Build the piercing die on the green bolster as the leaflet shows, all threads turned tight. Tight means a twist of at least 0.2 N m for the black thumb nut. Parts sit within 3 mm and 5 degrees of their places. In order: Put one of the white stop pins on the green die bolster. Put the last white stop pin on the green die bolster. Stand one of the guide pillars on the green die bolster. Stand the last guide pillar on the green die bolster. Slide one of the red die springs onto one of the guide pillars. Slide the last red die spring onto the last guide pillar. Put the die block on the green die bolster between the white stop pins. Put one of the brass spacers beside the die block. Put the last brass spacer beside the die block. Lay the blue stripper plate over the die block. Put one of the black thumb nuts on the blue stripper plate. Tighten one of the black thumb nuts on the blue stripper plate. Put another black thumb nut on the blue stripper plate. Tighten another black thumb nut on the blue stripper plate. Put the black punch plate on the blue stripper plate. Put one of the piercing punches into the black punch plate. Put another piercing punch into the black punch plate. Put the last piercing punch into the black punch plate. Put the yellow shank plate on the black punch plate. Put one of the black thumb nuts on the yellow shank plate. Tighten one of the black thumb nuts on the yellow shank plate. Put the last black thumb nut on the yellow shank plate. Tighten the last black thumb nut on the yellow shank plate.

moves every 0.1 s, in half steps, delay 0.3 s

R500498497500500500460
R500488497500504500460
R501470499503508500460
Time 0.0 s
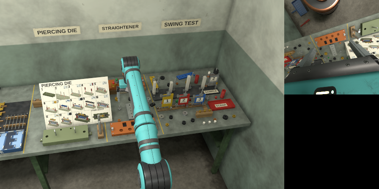C541 R493741515500600500401500487110

R500452500504514502460
R500440500504518502460
R500448497503516500479
R500466497503510500500
hold
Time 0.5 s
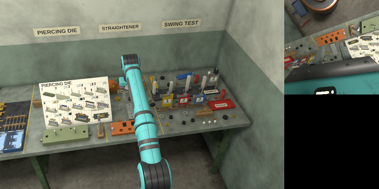C541 R493736515500600501400500492036

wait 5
R502496496
hold
hold
hold
hold
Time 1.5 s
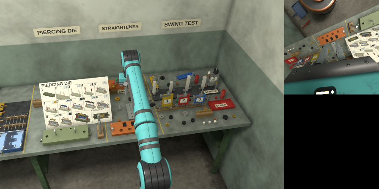C541 R493731515500600503400500498026

B500502500
B501506500
B502512500
B503518500
B503525500
B504531500
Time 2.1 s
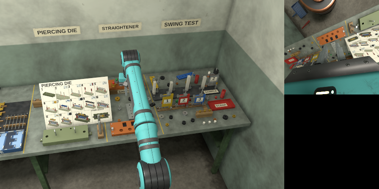C541 R492731515500600503400500498026

B505536499
B506541499
B506546500
B507551500
B508555499
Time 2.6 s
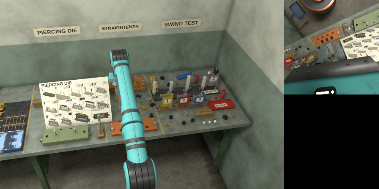C541 R477731515500600503400500498026

B508559499
B508562500
B509565500
B510568499
B510570499
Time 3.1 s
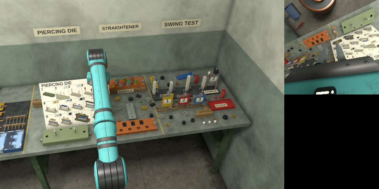C541 R449731515500600503400500498026

B510571499
B510572500
B510573500
B510573499
B510572499
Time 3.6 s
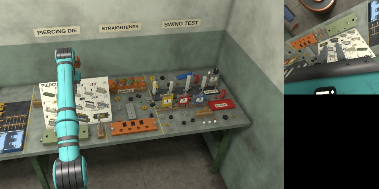C541 R412731516500600503400500498026

B510571499
B510569499
B509567500
B509564500
B508561499
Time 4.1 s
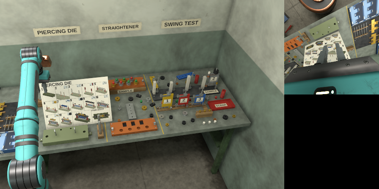C541 R372731516500600503400500498026

B508558499
B507554500
B507549500
B506544499
B506540499
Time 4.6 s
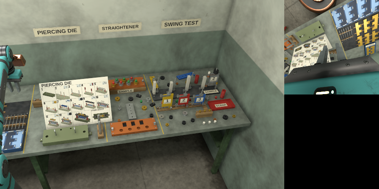C541 R338731517500600503400500499026

B505535500
B504529500
B503522500
B502516500
B502510500
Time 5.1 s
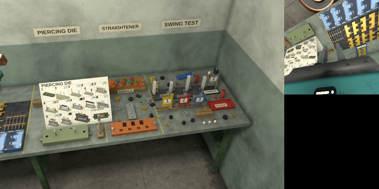C541 R314731517500600503400500499026

B501505500
hold
hold
R495512524503510500500
R489530555506522500500
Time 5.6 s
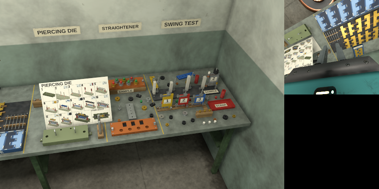C541 R306731517500600503400500499026

R493550585507534499500
R505564601510542499500
R519572606511544497500
R529576605511546497500
R538580603511546497500
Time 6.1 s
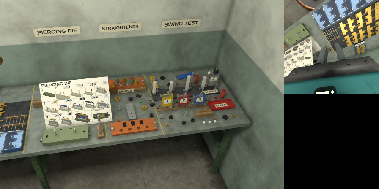C541 R305735524500600505400500508026

R546582600510548496500
R553582599511548495500
R556584596511548495500
R560584592510546493500
R563586589510546493500
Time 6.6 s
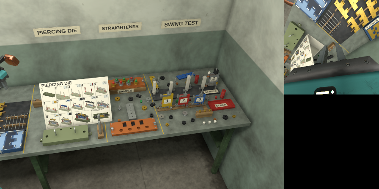C541 R311750546504599511408500540026

R569586586510548490500
R570586582510548490500
R575586578507548490500
R576586574507546490500
R581588570507546490500
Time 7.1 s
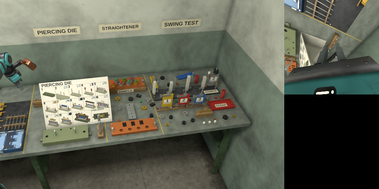C541 R323768565513598514426500568026

R585590563506546489500
R587590553506546489500
R588588543506546489500
R583580529504542490500
R572566514503534492500
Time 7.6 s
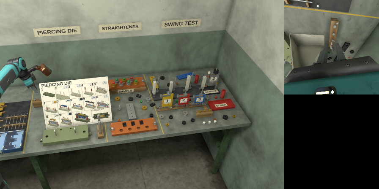C541 R339786580524596512453500588026

R548542504502522493500
hold
hold
R503498497
R501498499
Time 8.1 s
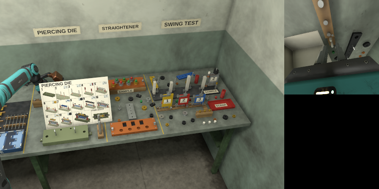C541 R355802586532594507478500598026

hold
R499508499
R497524497
R496542498
R497552497
R497546497
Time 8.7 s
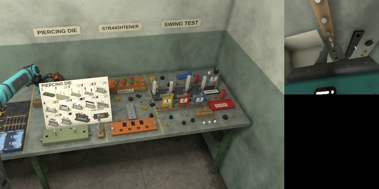C541 R356803586534594507480500598026

R497530497
hold
R499504499
hold
R500498497500502500474
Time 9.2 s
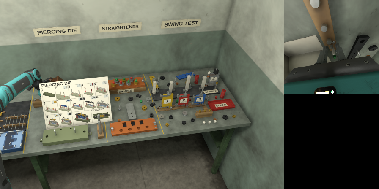C541 R355812586534594507480500598026

hold
hold
hold
hold
hold
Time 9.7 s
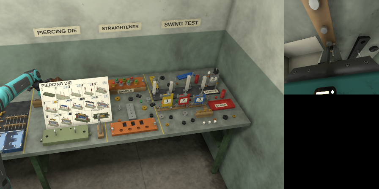C541 R355813586534594506481500598009

hold
hold
R499496499
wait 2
R499470499
R499440499
R497408497
R492390494
R482378484
R469370471
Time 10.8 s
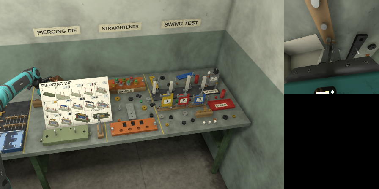C541 R355807586534594506481500598009

R459374451
R453384431
R458404407
R468426386
R484454371
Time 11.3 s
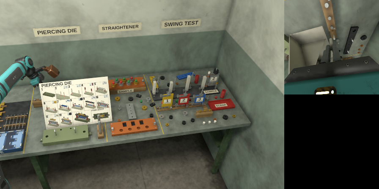C541 R350783581534594507481500598009

R501478363
R520504362
R537522365
R552536372
R563546381
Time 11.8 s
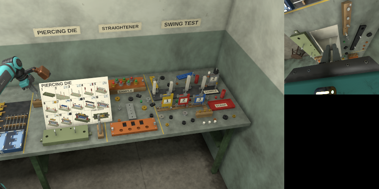C541 R346772558534594507481500598009

R574556390
R584562403
R594568416500500500500
R600570431
R608574451
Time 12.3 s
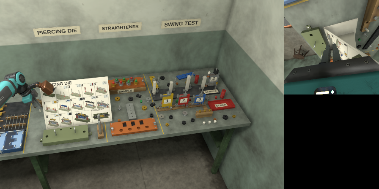C541 R358781533533594507481500598009

R610576470
R596574488
R575568500
R545546504
R523524503
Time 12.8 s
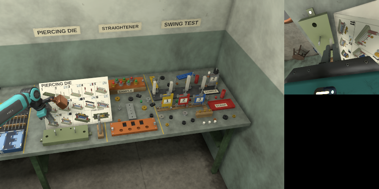C541 R378796522533594507481500598009

hold
hold
hold
hold
hold
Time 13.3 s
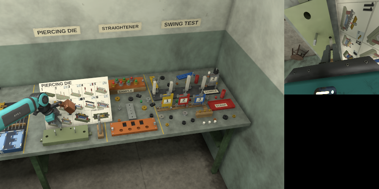C541 R386804523533594507481500598009

R499498499
R497500497
R496504496
R497508497
R497510497
R500512497
R500512497
R500512497
R499514499
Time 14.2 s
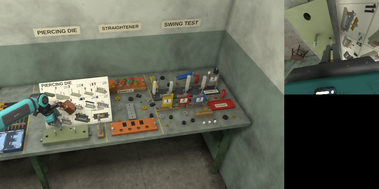C541 R386805522533594507481500598009

R499514499
R499514499
R499514499
R499512499
R499512499
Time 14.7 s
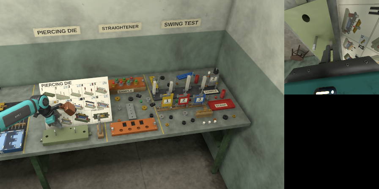C541 R386808522533594506481500598009

R500510497
hold
hold
hold
R499500499500500500512
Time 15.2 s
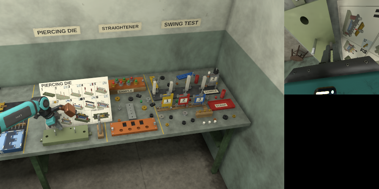C541 R386811522533594506481500598009

hold
hold
hold
R501484499
R501458499
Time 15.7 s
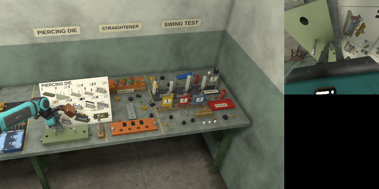C541 R386812522533594507481500598021

R500424500500502497500
R497392503500506497500
R495372513502508496500
R490362527502508496500
R485362542502510496500
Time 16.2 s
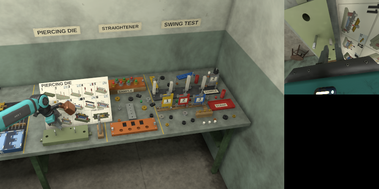C541 R386804522534594506481500598021

R480366555500510494500
R477372569500510494505
R473380579500510494500
R470386587500510494500
R468394594502510496500
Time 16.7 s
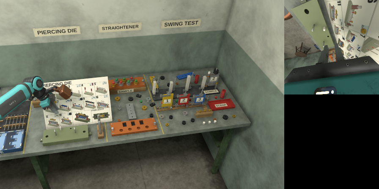C541 R383777530537593505488500599021

R465400600502510496500
R462410608500510497500
R461422615499508496500
R456438622500508494500
R455462626500510494500
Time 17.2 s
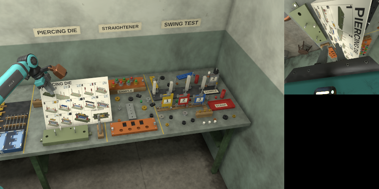C541 R377755548541591502495500600026

R455496626500510494500
R458538618500510494500
R467578598500510494500
R473608573502510496500
R482626551502510496500
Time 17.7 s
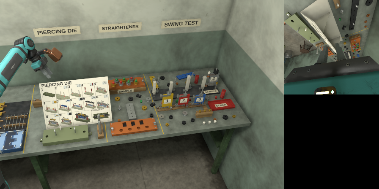C541 R369747573544590499501500600026

R487636532502508496500
R491640520500508494500
R496642510499508496500
R497644503499510496500
R499636499500510497500
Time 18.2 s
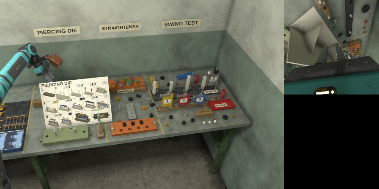C541 R365770587547588496508500600026

R499620499500508497500
R500590497500506497500
R500552497
hold
hold
